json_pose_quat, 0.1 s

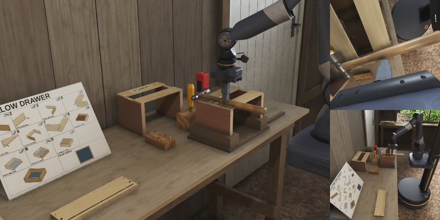R 422 157 206, 1 0 -100, -100 1 -1, 0. Base. Camera -401 1343 714, 65 -67 -36, -73 -68 -3
{"arm": {"position": [0.422, 0.157, 0.206], "rotation": [0.002, -0.704, 0.710, -0.004], "gripper": 0.000}, "base": [0.000, 0.000, 0.000]}

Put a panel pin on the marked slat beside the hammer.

{"arm": {"position": [0.422, 0.157, 0.203], "rotation": [0.002, -0.704, 0.710, -0.003]}}
